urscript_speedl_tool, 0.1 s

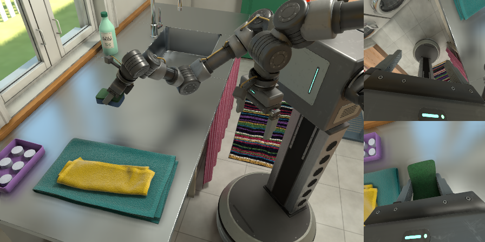R -276 680 889, -58 80 16, 25 -1 97, 55. L 197 522 576, 0 100 0, -46 0 89, 110. Camera 821, 0 67 74, 100 -1 0

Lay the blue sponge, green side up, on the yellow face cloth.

speedl(in_tool([-0.061, -0.230, -0.020, 0.31, -0.01, -0.33]), a=5) # right
rq_move(131) # right
speedl(in_tool([0.000, 0.000, 0.000, 0.00, 0.00, 0.00]), a=5) # left
rq_move(0) # left
